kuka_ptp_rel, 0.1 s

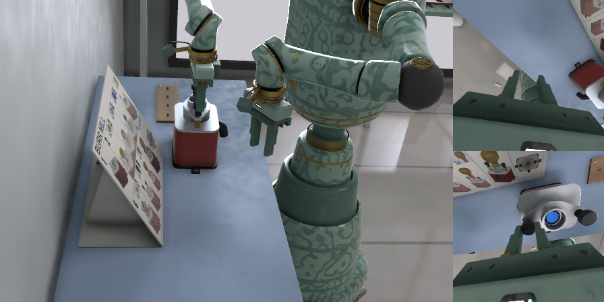R joints 90 -1 -96 78 -125 100 61, 440 71 967, -1 0 -100, -21 -98 0, 26. L joints 83 71 -86 124 114 -103 -77, 375 318 985, 0 0 -100, 31 -95 0, 37. Torso joints 368. Base. Camera 879 1326 1677, -33 -78 -54, -94 34 8

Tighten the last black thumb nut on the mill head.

R: PTP_REL {A1 -1.05, A2 0.14, A3 1.39, A4 -0.23, A5 -1.70, A6 1.56, A7 11.70}
R: GRIP(19.4)
L: PTP_REL {A1 0.02, A2 -0.03, A3 -0.01, A4 0.01, A5 0.01, A6 -0.02, A7 0.05}
